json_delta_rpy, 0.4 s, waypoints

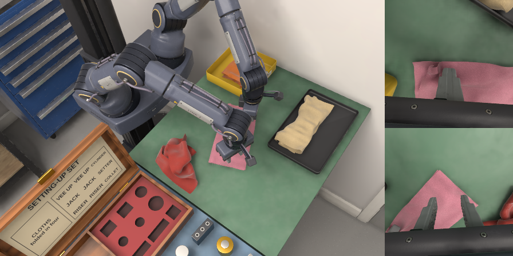R 569 -95 81, -9 8 -99, -34 -94 -4, 38. L 512 98 26, -1 2 -100, 39 -92 -2, 0. Camera 889 -548 1091, -41 38 -83, 78 62 -10

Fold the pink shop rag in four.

{"right": {"position": {"x": -11.6, "y": -3.8, "z": -1.5}, "rotation": {"roll": 0.4, "pitch": -2.5, "yaw": 15.1}}, "left": {"position": {"x": 0.0, "y": 0.0, "z": -10.0}}}
